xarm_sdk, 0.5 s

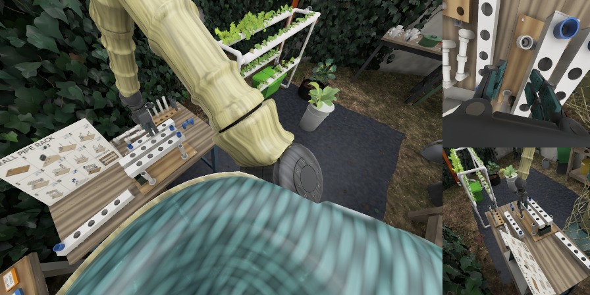R 759 -258 196, 0 0 -100, -99 12 0, 49. Base. Camera 94 -58 852, 33 -44 -83, -80 -60 0
arm.set_servo_cartesian([759.0, -258.4, 195.8, -179.8, 0.2, -97.1])
arm.set_gripper_position(368)
base.move(0.0, 0.0, 0.0)

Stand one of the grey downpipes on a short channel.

arm.set_servo_cartesian([831.4, -361.8, 197.6, -179.8, 0.1, -97.1])
arm.set_gripper_position(302)
